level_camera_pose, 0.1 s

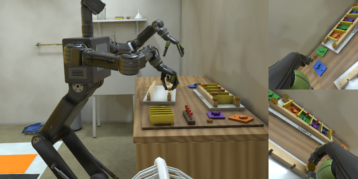R 182 344 1645, 2 100 -2, 99 -2 -14, 19, tips 15 29 124, 24 63 125, 6 63 125, -10 43 56, -22 41 51. L 250 208 2048, 0 100 0, -96 0 28, 96, tips 15 12 123, 21 -106 124, 4 -106 125, -13 -107 122, -28 -104 102. Base. Camera 445, -1 21 98, 100 3 0
R545586661502600498599498486019t500500500i500500500m500500500r500500500l500500500 L563552762500600500404500528096t500500500i500500500m500500500r500500500l500500500 B500500500

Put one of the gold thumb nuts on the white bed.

R545586661502600498599498486004t499513496i499495498m501494498l501499501
